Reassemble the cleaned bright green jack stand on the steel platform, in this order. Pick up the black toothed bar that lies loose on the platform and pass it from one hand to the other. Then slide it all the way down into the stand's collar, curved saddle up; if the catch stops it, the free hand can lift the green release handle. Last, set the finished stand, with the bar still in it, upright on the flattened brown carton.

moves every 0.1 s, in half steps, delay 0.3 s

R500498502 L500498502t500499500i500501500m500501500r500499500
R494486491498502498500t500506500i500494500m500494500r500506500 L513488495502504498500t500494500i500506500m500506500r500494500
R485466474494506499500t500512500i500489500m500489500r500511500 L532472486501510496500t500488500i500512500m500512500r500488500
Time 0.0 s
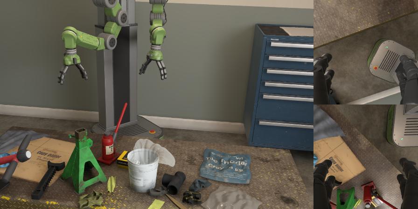C523 R383665731500600500579500561126t518426647i518574647m482574647r482426647e425623793 L497662752492599494412495548126t518574647i518426647m482426647r482574647e503620830

R477446455491512498500i500489500m500489500r500511500 L552454474503516493500t500488500i500512500m500512500r500488500
R470432440489514496500t500509499i500489499m500489499r500511499 L569442467506522491500t500491500i500511500m500511500r500489500
R467422433487516496500t500506500i500489500m500489500r500511500 L577434463506526489500t500494500i500511500m500511500r500489500
R467416431487516498500t500505500i500489500m500489500r500511500 L580430460506526487500t500495500i500511500m500511500r500489500
R471414430485516497500t500506500i500488500m500488500r500512500 L582428462506526487500t500495500i500511500m500511500r500489500
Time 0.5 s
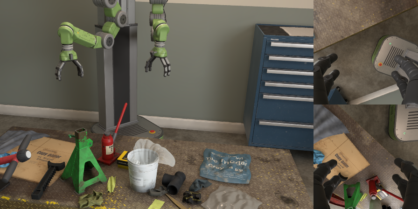C523 R380657723502600495583501556109t518438647i518563647m482563647r482437647e421621787 L506655748495600497417497556108t518562647i518438647m482438647r482562647e504616825

R473414430485518497500t500507500i500489500m500489500r500511500 L582428462506526487500t500494500i500511500m500511500r500489500
R475414430485518497500t500508500i500489500m500489500r500511500 L580430462506526487500t500493500i500511500m500511500r500489500
R478414429485518497500t500508500i500488500m500488500r500512500 L580430462506526487500t500492500i500511500m500511500r500489500
R484412428485516497500t500508500i500495500m500495500r500505500 L580428462506526487500t500491500i500510500m500510500r500490500
R488414427483516497500t500509500i500495500m500495500r500505500 L580428462506526487500t500491500i500505500m500505500r500495500
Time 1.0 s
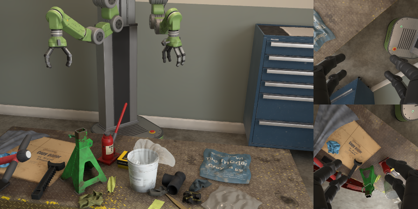C523 R371634703503599483591504541083t518447647i518546647m482546647r482454647e409610771 L529636737506600503433502575083t518553647i518454647m482454647r482546647e511601808

R492412426483518497500t500509500i500496500m500496500r500503500 L580428462504526487500t500491500i500504500m500504500r500496500
R496414427485518497500t500501500i500499500m500499500r500501500 L580430462504526487500t500490500
R503414428485518497500t500507499i500486498m500486498r500514498 L581430464506526487500t500497500i500509499m500509499r500491499
R507414428483518497500t500503500i500499500m500499500r500502500 L580430462506526487500t500488498i500521495m500521495r500479495
R511416427483516497500t500507500i500492499m500492499r500508499 L579432465504526487500t500496499i500504499m500504499r500496499
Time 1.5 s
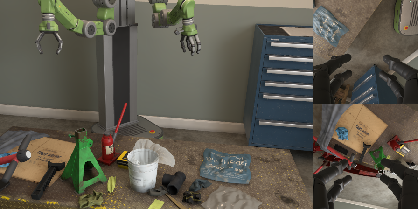C523 R368613683503596471596505527062t518459647i518537647m482537647r482463647e400597755 L549619727517598507452502588061t518541647i518464647m482464647r482536647e519585793

R515414426485516497500t500502501i500505501m500505501r500495501 L575434466504526487500t500499500i500494501m500494501r500506501
R519414427485518497500t500501500 L564444472502522489500
R521416427483518497500 L551456478500516492500
R521418429483516497500 L532472488501510494500
R522422433486516499500
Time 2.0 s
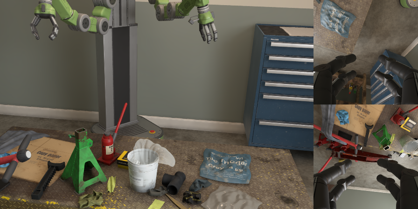C523 R371588660501591458600503508050t518466647i518531646m482531646r482469646e396585738 L574598716530595507477500597046t518532646i518471646m482471646r482529646e529572779

R520434443487514498500
R516448456489510498500 L499500504
R511466473492506500500
R505486493
hold
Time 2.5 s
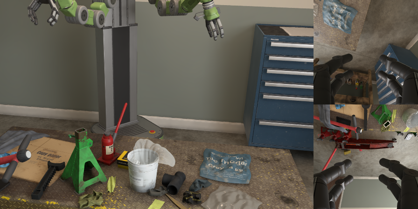C523 R376567641496585448600500494053t518465647i518535647m482535647r482465647e396573722 L579594713534594506484499599052t518534647i518466647m482466647r482534647e533567775

hold
R501498504
Re512474530 Le493460516
Re512474530 L499498506e493454518
L498498511e496482509
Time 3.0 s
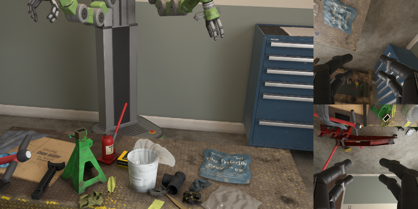C523 R377565638495584446600500492053t518465647i518535647m482535647r482465647e397570719 L579594713534594506483500599052t518534647i518466647m482466647r482534647e533567775

Re512474530
L501498504
hold
hold
R500498502 L498500502
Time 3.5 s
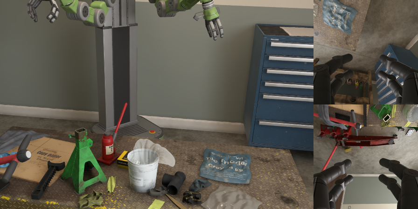C523 R377564638495584446600500492053t518465647i518535647m482535647r482465647e398568722 L579593714534594506483500599052t518534647i518466647m482466647r482534647e532561778

R500504502 L499506504
R501510504e502514498 L499512506e500514498
R501516506e502520498 L501516506e500520498
R501522504e500526498 L501522504e500524498
R501528504e500530498 L501528504e500528498
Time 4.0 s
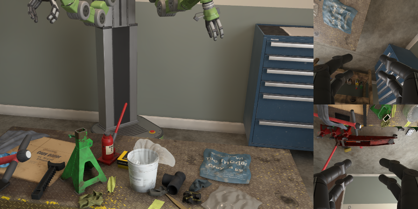C523 R377566638495584446600500492053t518465647i518535647m482535647r482465647e399567723 L579595714534594506483500599052t518534647i518466647m482466647r482534647e532561778

R501534504e502538498 L499536504e500534498
R501540504e502542498 L499542504e500540498
R501546504e502546498 L499546504e500546498
R501546504e502548498 L501546504e500546498
R501544504e500546498 L501544504e500544498
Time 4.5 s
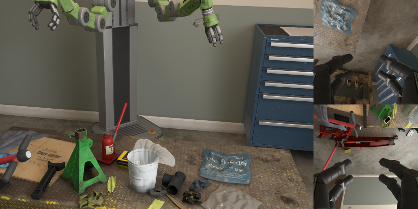C523 R377574638495584446600500492053t518465647i518535647m482535647r482465647e399575723 L579603714534594506483500599052t518534647i518466647m482466647r482534647e532569778

R501538504e500542498 L499540504e500540498
R501536504e500540498 L499538504e500538498
R501536504e502538498 L499538504e500538498
R500538502e502540498 L501538504e500540498
R500540502e500542498 L501540504e500540498
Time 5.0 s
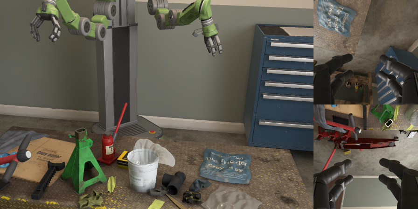C523 R377587638495584446600500492053t518465647i518535647m482535647r482465647e399588723 L579616714534594506483500599052t518534647i518466647m482466647r482534647e532582778

R501536504e500540498 L501538504e500538498
R501538504e500540498 L499540504e500538498
R501538504e500540498 L499538504e500538498
R501536504e500538498 L499536504e500538498
R501534504e500538498 L500536502e500536498
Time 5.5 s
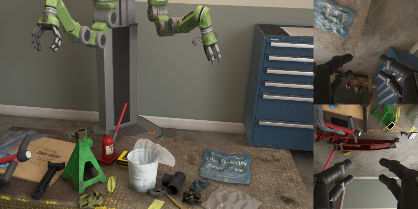C523 R377598638495584446600500492053t518465647i518535647m482535647r482465647e399599723 L579627714534594506483500599052t518534647i518466647m482466647r482534647e532593778

R501534504e500538498 L501538504e500536498
R500532502e500534498 L501534504e500534498
R500530502e500532498 L499530504e500532498
R501528504e500532498 L499528504e500530498
R499532504e500536500 L499534504e500534498
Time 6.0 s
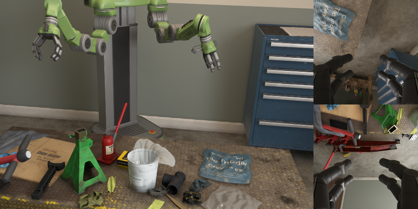C523 R377609638495584446600500492053t518465647i518535647m482535647r482465647e399610723 L579638714534594506483500599052t518534647i518466647m482466647r482534647e532604778

R501534504e500534500 L501534504e500534498
R501530504e502532500 L500532502e500530498
R500524502e502528498 L500526502e500526498
R500524502e500528498 L499526504e500528498
R501528504e502532498 L499528504e500530500
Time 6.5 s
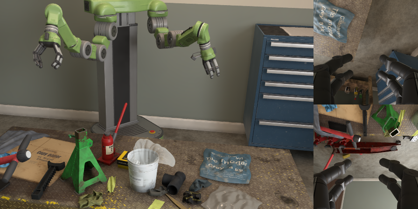C523 R377618638495584446600500492053t518465647i518535647m482535647r482465647e399619723 L579647714534594506483500599052t518534647i518466647m482466647r482534647e532613778

R501530504e502532498 L501530504e502530498
R500528502e502530498 L501530504e502530498
R500528502e502530498 L501528504e502530498
R501528504e500532498 L501528504e500528500
R501526504e500532498 L498528502e500528498
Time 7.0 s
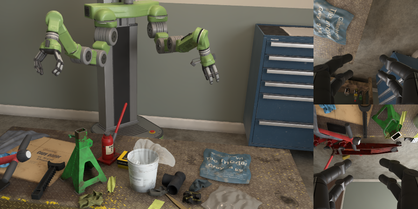C523 R377626638495584446600500492053t518465647i518535647m482535647r482465647e399627723 L579655714534594506483500599052t518534647i518466647m482466647r482534647e532621778

R501528504e502532500 L498532502e500532498
R501530504e502532500 L501530504e500532498
R500528502e500530498 L501528504e502528498
R500524502e500528498 L501526504e500526498
R501524504e500528498 L498526502e500526498
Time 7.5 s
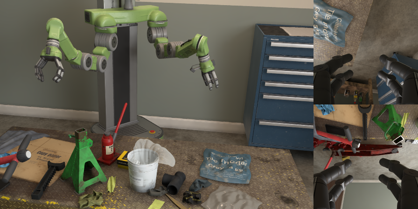C523 R377635638495584446600500492053t518465647i518535647m482535647r482465647e399636723 L579664714534594506483500599052t518534647i518466647m482466647r482534647e532630778

R501526504e500530498 L498526502e500526498
R500528502e500530498 L499528504e500528498
R500526502e500528498 L501526504e502528500
R501524504e500528500 L501528504e502528498
R501524504e500528500 L500526502e502526498
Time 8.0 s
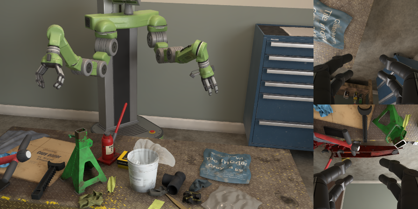C523 R377642638495584446600500492053t518465647i518535647m482535647r482465647e399644723 L579670714534594506483500599052t518534647i518466647m482466647r482534647e532637778

R500524502e500528498 L500526502e500526498
R500526502e500528498 L498524502e500526498
R500524502e500528500 L499524504e500526500
R501522504e500526500 L501524504e500524500
R501520504e500524500 L501524504e502524498
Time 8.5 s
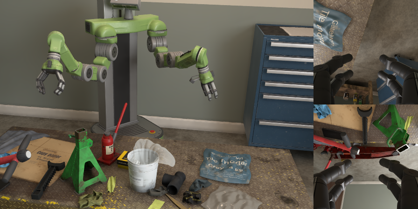C523 R377650638495584446600500492053t518465647i518535647m482535647r482465647e399651723 L579679714534594506483500599052t518534647i518466647m482466647r482534647e532645778

R500520502e500524498 L500522502e500524498
R500524502e500526498 L498524502e500524498
R500524502e500526500 L498524502e500524500
R500520502e500524500 L501520504e500522500
R501518504e500522498 L501518504e502520498
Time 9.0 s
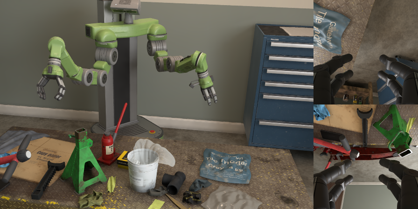C523 R377656638495584446600500492053t518465647i518535647m482535647r482465647e399658723 L579685714534594506483500599052t518534647i518466647m482466647r482534647e532652778

R501518504e500524498 L500522502e500522498
R500518502e500522498 L500520502e500520498
R500512502e500516498 L498514502e500516498
R501506504e500510498 L499506504e500510498
Re500504500 Le500502500
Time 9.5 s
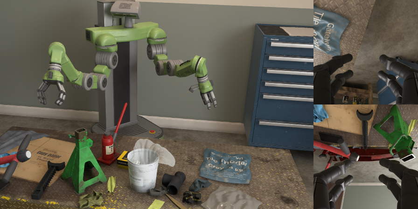C523 R377663638495584446600500492053t518465647i518535647m482535647r482465647e399665723 L579692714534594506483500599052t518534647i518466647m482466647r482534647e532659778

Re500500500 Le502500498
R500498502e500502498 L500500502e502500498
Re500502498
Re500500498 Le500500498
hold
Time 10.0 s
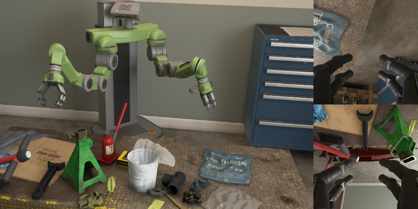C523 R377665638495584446600500492053t518465647i518535647m482535647r482465647e399667723 L579693714534594506483500599052t518534647i518466647m482466647r482534647e532661778

hold
R500500502 L500502502
R500512502e500516498 L500514502e500516500
R500528502e500532498 L499530504e500532500
R500544502e500546500 L499544504e500544500
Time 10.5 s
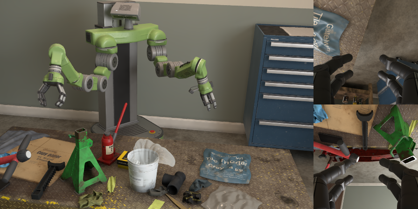C523 R377665638495584446600500492053t518465647i518535647m482535647r482465647e399667723 L579693714534594506483500599052t518534647i518466647m482466647r482534647e532661778

R500550502e500552502 L500550502e500550500
R501550504e500552500 L500550502e500550500
R501544504e500548500 L500546502e500546500
R500540502e500544498 L500542502e500544500
R500538502e500542498 L501540504e500542500
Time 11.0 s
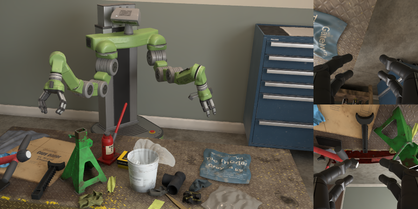C523 R377674638495584446600500492053t518465647i518535647m482535647r482465647e399676723 L579703714534594506483500599052t518534647i518466647m482466647r482534647e532670778

R500530502e500534498 L499532504e502536498
R500516502e499520496 L498516502e502522498
Re500508498 Le502506498
hold
hold
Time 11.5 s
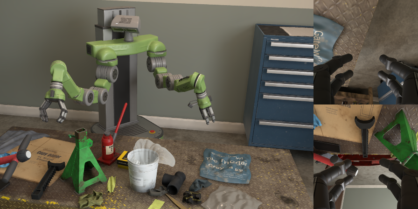C523 R377686638495584446600500492053t518465647i518535647m482535647r482465647e399688723 L579715714534594506483500599052t518534647i518466647m482466647r482534647e532682778

hold
R500504502
R499526494502502500500
R497554486504502499500
R498580478508500499500
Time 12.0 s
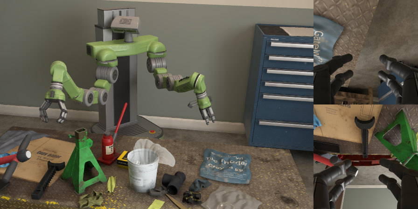C523 R377686638495584446600500492053t518465647i518535647m482535647r482465647e399689723 L579715714534594506483500599052t518534647i518466647m482466647r482534647e532683778

R497598472508500499500
R496606470508502499500
R496608470510502498500
R497604472508502500500
R497598474508502500500
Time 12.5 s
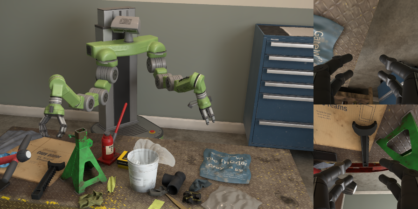C523 R377707632496587451600500491053t518465647i518535647m482535647r482465647e399697721 L579715714534594506483500599052t518534647i518466647m482466647r482534647e532683778

R500580478506500499500
R499558484504500499500
R499530492
hold
R500496502
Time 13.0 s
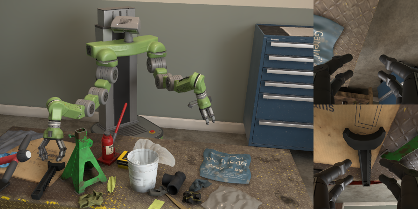C523 R376733625496591459599499490053t518465647i518535647m482535647r482465647e401704719 L579715714534594506483500599052t518534647i518466647m482466647r482534647e532683778

hold
hold
hold
R501496504
R501494504
hold
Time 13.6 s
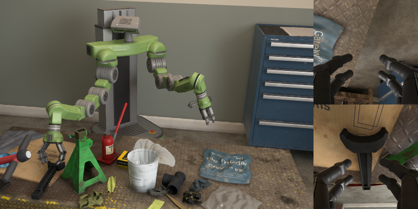C523 R376736624496591460599500490053t518465647i518535647m482535647r482465647e401705719 L579715714534594506483500599052t518534647i518466647m482466647r482534647e532683778

hold
hold
R499514494
R499532486
R499540482
R499540484
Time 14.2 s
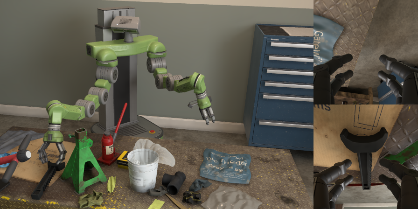C523 R376735624496591459599500490053t518465647i518535647m482535647r482465647e401705719 L579715714534594506483500599052t518534647i518466647m482466647r482534647e532683778

R500532488
R499522492
R499510496
hold
hold
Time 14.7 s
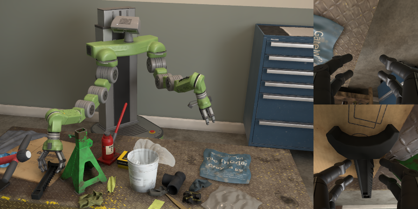C523 R376746620496591460599500490053t518465647i518535647m482535647r482465647e401704717 L579715714534594506483500599052t518534647i518466647m482466647r482534647e532683778

R500500502i500501500
Rt500503500i500497500m500497500r500503500
Rt500508500i500491500m500491500r500509500
Rt500512500i500488500m500487500r500513500
Rt500512500i500488500m500487500r500513500
Rt500509500i500488500m500487500r500513500
Rt500501500m500498499r500503499
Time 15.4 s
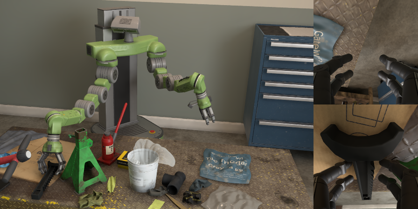C523 R376747619496591459599499490049t518468647i518533647m482532647r482468647e401704717 L579715714534594506483500599052t518534647i518466647m482466647r482534647e532683778

Rt500511496i500485495m500482493r500517493
Rt500522490i500470486m500467484r500532484
R500500502t500531485i500461478m500458476r500543476
Ri500462479m500459477
R500496502r500541478
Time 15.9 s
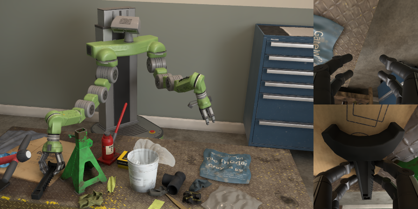C523 R376747619496591459599500489031t518476647i518523647m482522647r482476647e401704717 L579715714534594506483500599052t518534647i518466647m482466647r482534647e532683778

R500486502
R501474506
R503466518
R503464528
R505470536
R503480540t500528487r500537479
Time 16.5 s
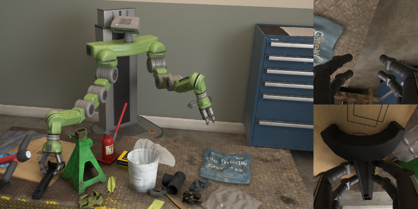C523 R375747619496592460599500489029t518477646i518522646m482522646r482478646e401704717 L579715714534594506483500599052t518534647i518466647m482466647r482534647e532683778

R503486538
R504494532t499528487r500534482
R504508520
R501516508
R499512504i500463480r500535481
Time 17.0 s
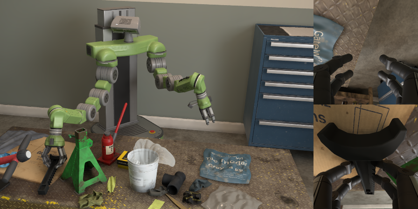C523 R376743628496591459599500490027t519478646i518521646m482522647r482482645e402712723 L579715714534594506483500599052t518534647i518466647m482466647r482534647e532683778

R499506504504500499500
hold
R500502502
R500490502500500500500
hold
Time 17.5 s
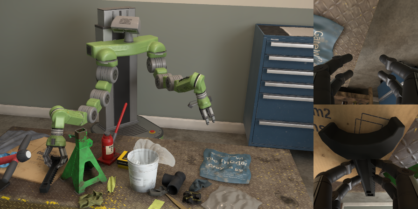C523 R377745631496590457600500490027t519478646i518521646m482522647r482483644e402717726 L579715714534594506483500599052t518534647i518466647m482466647r482534647e532683778

R500492502 L501498504
hold
hold
R501490504500500500500
hold
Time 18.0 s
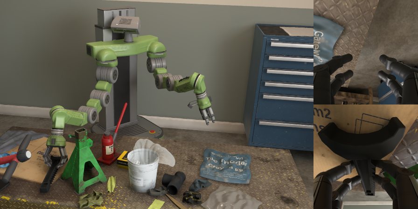C523 R377745631496590456600500491027t519478646i518521646m482522647r482483645e402717726 L579715714534594506483500599052t518534647i518466647m482466647r482534647e532683778

hold
hold
hold
R500498500t500525488i500466481m500462479r500532483
Rt500513495i500481491m500478490r500516493
Rt500497500i500502499m500500499r500495501
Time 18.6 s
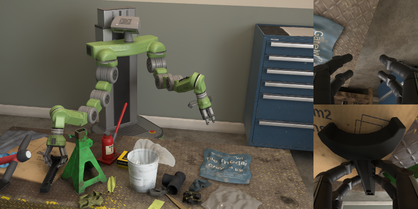C523 R377745631496590456600500491027t519478646i518521646m482522647r482483645e402717726 L579715714534594506483500599052t518534647i518466647m482466647r482534647e532683778

Rt499490501i500511500m500510500r500485502
Rt499490501i500513500m500512500r500483502
Rt499491501i500512501r500487502
Rt500497500i500505500m500505500r500495500
Ri500500501m500501500
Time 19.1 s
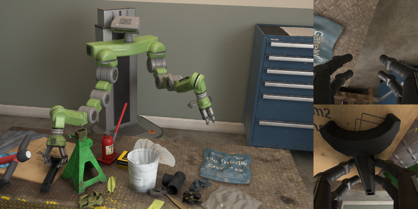C523 R377744631495590456600501491037t519472646i518525646m482525646r482476646e402717726 L579715714534594506483500599052t518534647i518466647m482466647r482534647e532683778

Rt500502500i500499500m500499500
Rt500501500
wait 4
R499500494504500499500
R496502480508502499500
R496502470506502499500
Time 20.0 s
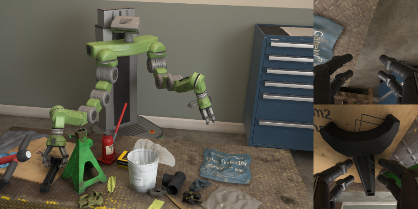C523 R377745631496590457600500491049t518468647i518532646m482532646r482468646e402717726 L579715714534594506483500599052t518534647i518466647m482466647r482534647e532683778

R496500468504502499500
R497500472
R498498478500500500500
R497500486
R499498494
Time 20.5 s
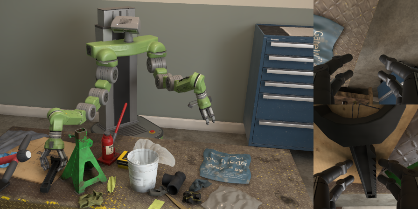C523 R376746625496592461599500490049t518468647i518532646m482532646r482468646e401709720 L579715714534594506483500599052t518534647i518466647m482466647r482534647e532683778

hold
hold
R505498505498492500500t500503500i500498500m500498500r500502500
R508498509496484501500t500508500i500492500m500492500r500507500
R505500507496488501500t500512500i500488500m500488500r500512500
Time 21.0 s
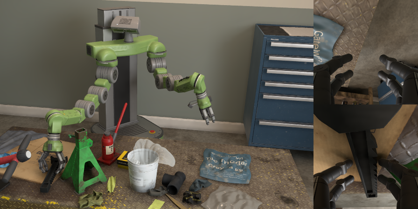C523 R376747621496592462599500490049t518468647i518532646m482532646r482468646e401704717 L579715714534594506483500599052t518534647i518466647m482466647r482534647e532683778

R503498506498494500500t500512500i500488500m500488500r500512500
R503498504i500488500m500488500r500512500
R502498502500498500500t500506498i500494498m500492498r500506498
Rt500517493i500478491m500477490r500522491
R502496502t500528486i500465481m500463480r500536481
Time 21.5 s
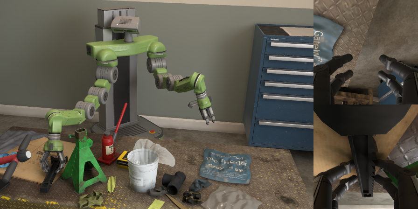C523 R377747622499591459600500498031t518476647i518523647m482524647r482476647e401707719 L579715714534594506483500599052t518534647i518466647m482466647r482534647e532683778

R501478504t500530485i500462479m500461478r500539479
R501454506
R500428512t500528486
R500416520i500462478m500464480
R499432525i500462479m500469483r500533482
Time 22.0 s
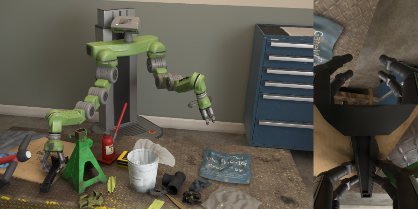C523 R377747622500592460600500499026t518479647i518521646m482521646r482478646e401707719 L579715714534594506483500599052t518534647i518466647m482466647r482534647e532683778

R500448520t501521489i500458477m500491496
R500468512
R501472508
R501480506t499524488i500460478
hold
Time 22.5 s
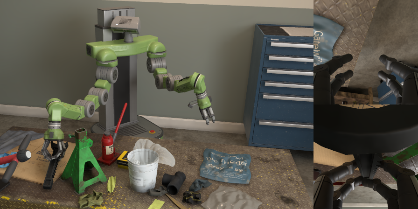C523 R377733627499591460600500499026t519482645i518524647m482499636r482489643e400705720 L579715714534594506483500599052t518534647i518466647m482466647r482534647e532683778

hold
R500484502 L500494502
R500476502e500482498 L501484504e500486498
R501464504e500472498 L499474504e500476500
R501454504e500464498 L499464504e500468498
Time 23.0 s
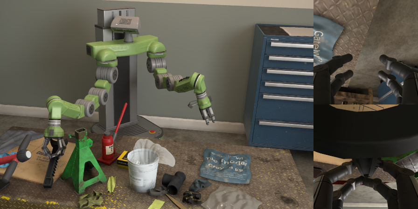C523 R377731627499591460600500499026t519481645i518522646m482500637r482491643e400704720 L579715714534594506483500599052t518534647i518466647m482466647r482534647e532683778

R501448504e500458498 L501458504e500462498
R501444504e500454498 L501454504e500456498
R501446506e500454498 L501456504e500456498
R501448506e500454498 L499456504e500458498
R501450504e500454498 L499456504e500458498
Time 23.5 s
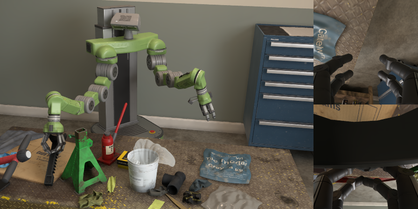C523 R377723627499591460600500499026t518481645i518523647m482500637r482491643e400697720 L579708714534594506483500599052t518534647i518466647m482466647r482534647e532676778

R501448504e500454498 L501458504e500460498
R501446504e500454498 L501458504e500458498
R501446504e500454498 L501456504e500458498
R501448504e500456498 L499458504e500460498
R501452504e500458498 L499462504e500462500
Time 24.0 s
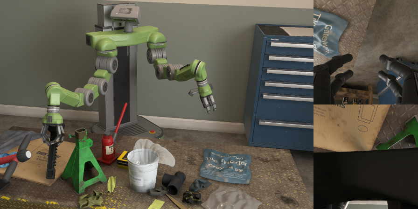C523 R377711627499591460600500499026t519481645i518523647m482500637r482491643e400685720 L579696714534594506483500599052t518534647i518466647m482466647r482534647e532664778

R501454504e500460498 L501464504e500464500
R501452504e500460498 L501462506e500464498
R501454506e500462498 L501464506e500466498
R501454506e500462498 L501466504e500466498
R501456504e500462498 L501464504e500464498
